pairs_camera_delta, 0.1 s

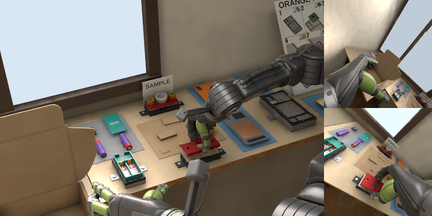R 101 92 1383, 5 83 55, -39 -49 78, 39, tips 15 19 124, 24 73 125, 7 73 125, -10 43 56, -22 42 51. L -54 140 895, -11 -19 98, 99 -1 11, 96, tips 15 12 123, 21 -106 124, 4 -106 125, -13 -107 122, -28 -104 102. Base. Camera 900, -4 -83 -56

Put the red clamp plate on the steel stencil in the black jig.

R: position x=+0 y=+3 z=+1 grip=-15 thumb thumb_x=+1 thumb_y=+15 thumb_z=-3 index index_x=+0 index_y=-7 index_z=-1 middle middle_x=+0 middle_y=-7 middle_z=-2 ring ring_x=+0 ring_y=+0 ring_z=+0 little little_x=+1 little_y=-1 little_z=+1 | L: position x=+0 y=+0 z=+0 rotation rx=+0.0 ry=+0.0 rz=+0.1 | base forward=+0 left=+0 turn_left=+0.0
